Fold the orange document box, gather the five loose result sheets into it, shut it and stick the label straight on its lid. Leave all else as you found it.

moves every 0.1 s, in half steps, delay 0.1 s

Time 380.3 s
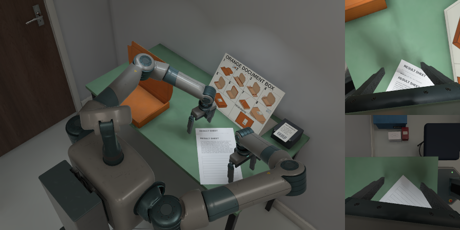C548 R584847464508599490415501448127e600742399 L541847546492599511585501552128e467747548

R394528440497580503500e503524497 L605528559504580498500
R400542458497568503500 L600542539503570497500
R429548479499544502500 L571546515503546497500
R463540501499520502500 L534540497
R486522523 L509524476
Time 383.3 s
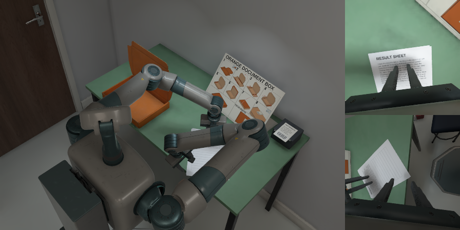C548 R518840478528592528432540438060e575738441 L553856529501600500599499485030e476757542

R397542524541458464500 L400506520500546503500
R420564514542468465500e378646578 L402506517499546502500
R444578511543478468500e398670545 L406506516499544502500
R477568518534488479500e452642507 L433506512499530502500
R507540529e504580483 L465506505
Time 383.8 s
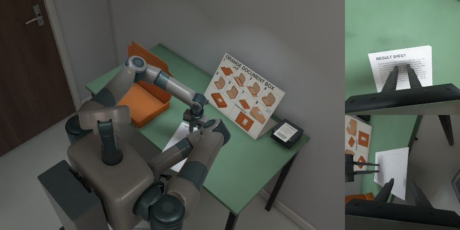C548 R499853483538568562464573442060e545763463 L532856533501600500588499452030e458754552

R526514540e548534467
R532502543e558514465 L496506499502502501500
R523496532e543506473
R511496515500500500500
hold
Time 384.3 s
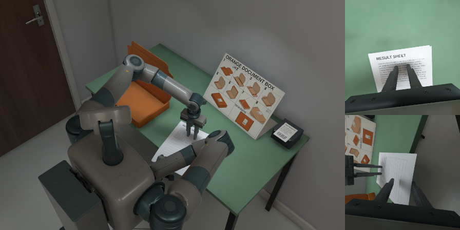C548 R503856491540564566467577445060e550774458 L530856534500600500586500448030e455753554

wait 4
R501500498
hold
hold
hold
R501498498500500500460
R500498497500500500460
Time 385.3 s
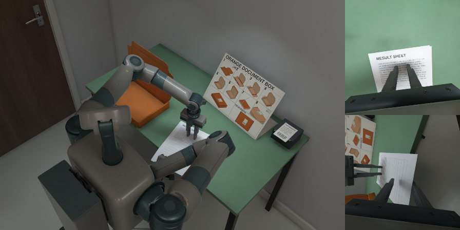C548 R503856491540564566467577445059e551774458 L530856534501600500586500448030e455753554

R500498497500500500460
R500500497500500500490
R501500498500500500495
hold
hold
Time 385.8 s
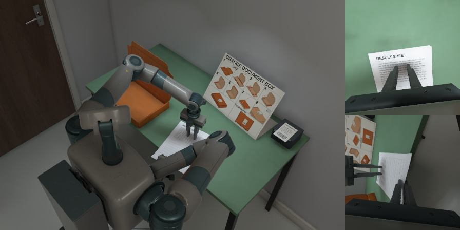C548 R504856491540564566467577445004e551774458 L530856534501600500586500448030e455753554

hold
hold
hold
R500484500495500503500 L496494499
R503442505487500510500 L496466499
R508402509478500513500e555394484 L482444516500498500500
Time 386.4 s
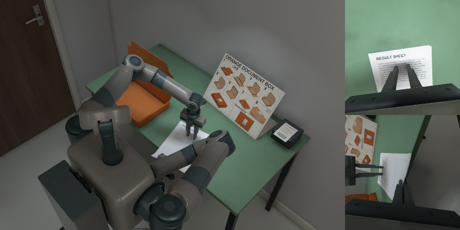C548 R504855492540564566467577445002e551774458 L529856534500600500586500448030e454753554

R511376515473500517500e564368473 L451440553500494500500
R512372517472500518500e564362464 L420448584497486500500e446482520
R512372523471500520500e561372452 L400450599494474501500e386470530
R515374526468500520500e555380447 L399438590493458499500
R518374528466500521500 L404420574491440498500
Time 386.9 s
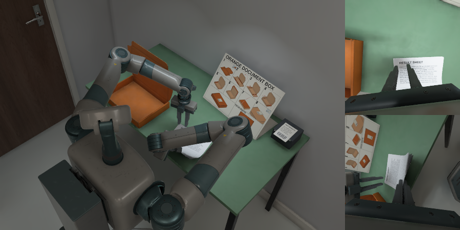C548 R507827496530582549458557430002e564747452 L515843549500600498591499458030e439746559

R520374529465500523500 L417410550490424499500
R523378532464500525500 L433406527489414501500
R526382537462500523500 L451408506487410500500
R530384546462500523500 L465412492487408500500e441466495
R532390553464500525500 L477414481487408500500e448464493
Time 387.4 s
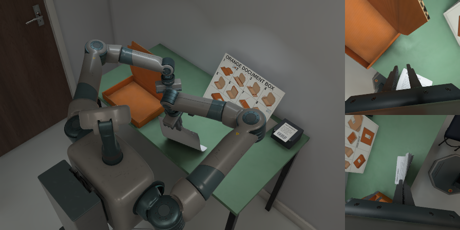C548 R512800505514596522450526417002e571726441 L499824558505599491598496520030e414738561

R538396560465500523500 L485416472487410500500e455462491
R540414552470486517500 L490428471487424500500
R539442525482460509500 L494456479492454501500
R535466498493434502500
R537480484500422500500
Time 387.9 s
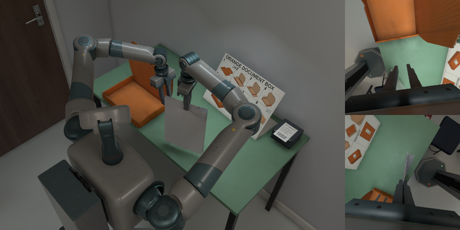C548 R519781515500600500456500410002e566721444 L496809554512599488573499568030e403730559

R537480481501418498500 L501498496500500500500
R534480484501418498500e517506486
R531480484500416500500e516502484
R531480484500416500500
R533480483500416500500
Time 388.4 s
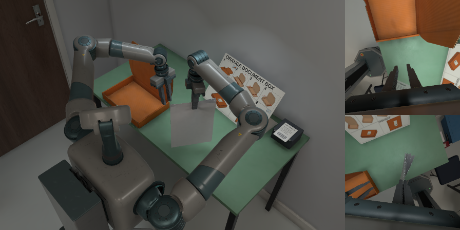C548 R528776512500600500525500403002e571723440 L496809553512598488572500569030e403730559

R535480483501418498500
R531482484501430498500e512494486
R517490488498458499500e502490494
R505494494e497492500
R500498497500496500500e497500503
